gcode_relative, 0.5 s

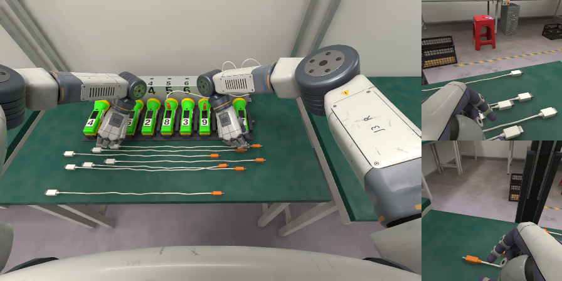R 492 -123 75, -1 -58 -81, -100 6 -3, 10, tips 15 29 124, 15 64 125, 6 43 75, -10 40 66, -21 39 60. L 504 379 63, 1 60 -80, 100 0 1, 14, tips 15 -27 124, 16 -67 126, 6 -44 74, -10 -40 66, -21 -39 59. Base. Head 0 55. Camera 122 0 605, 57 0 -82, 0 -100 0

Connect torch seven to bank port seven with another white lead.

T1 G91 G1 X0.5 Y-0.1 Z-13.7 A-1.7 B1.2 C1.7 S10.1
T2 G91 G1 X0.0 Y-0.1 Z-7.0 A0.8 B0.7 C-0.5 S13.9
